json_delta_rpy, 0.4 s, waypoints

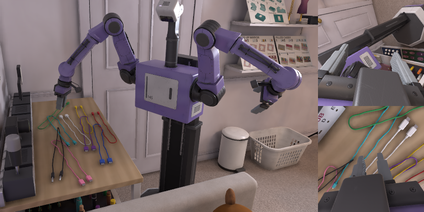R 366 -486 124, 11 -21 -97, -89 -46 0, 28. L 34 438 304, -47 -57 -67, 69 24 -69, 94. Base. Camera 1177 722 675, -77 -53 -36, -59 81 5

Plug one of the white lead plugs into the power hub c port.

{"right": {"position": {"x": -32.9, "y": -46.6, "z": -24.7}, "rotation": {"roll": -2.8, "pitch": -1.5, "yaw": -29.0}}, "left": {"position": {"x": 0.0, "y": 0.1, "z": 0.0}}}
